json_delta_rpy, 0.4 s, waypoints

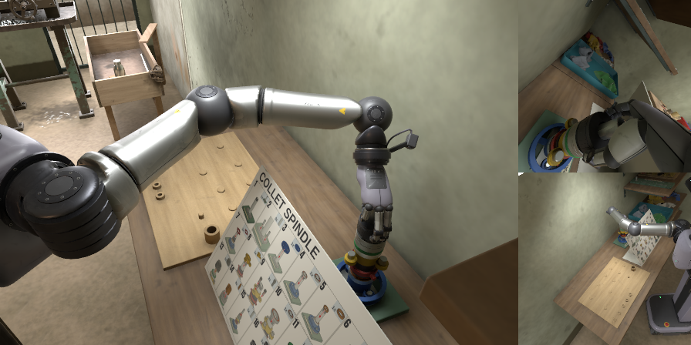R 422 -487 217, 1 0 -100, -85 -52 0, 52, tips 11 8 105, 20 73 105, 5 72 105, -9 36 47. Base. Camera -101 -566 730, 66 42 -62, 53 -85 -1

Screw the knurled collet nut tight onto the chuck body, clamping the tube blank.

{"arm": {"position": {"x": 0.0, "y": -1.2, "z": 0.5}, "rotation": {"roll": 0.3, "pitch": 0.5, "yaw": -32.8}, "grip": 0.46, "thumb": {"thumb_x": 4.2, "thumb_y": 13.9, "thumb_z": -1.0}, "index": {"index_x": -1.3, "index_y": -9.0, "index_z": -0.1}, "middle": {"middle_x": 0.2, "middle_y": -9.0, "middle_z": -1.3}, "ring": {"ring_x": -0.3, "ring_y": -0.6, "ring_z": -0.2}}, "base": {"forward": 0.1, "left": 0.1, "turn_left": 0.0}}
